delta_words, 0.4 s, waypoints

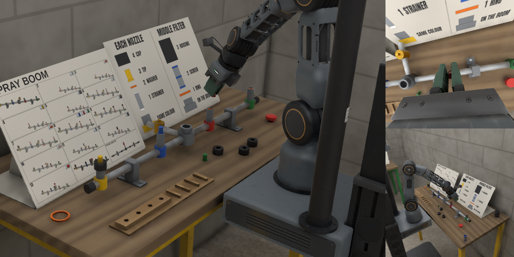R 93 659 1775, -39 87 30, 61 -1 79, 11. Base. Camera 798, 2 41 91, 100 -5 0

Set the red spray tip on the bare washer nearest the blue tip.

R left 10 down 8 near 47 ccw 1 close 3 B500500500
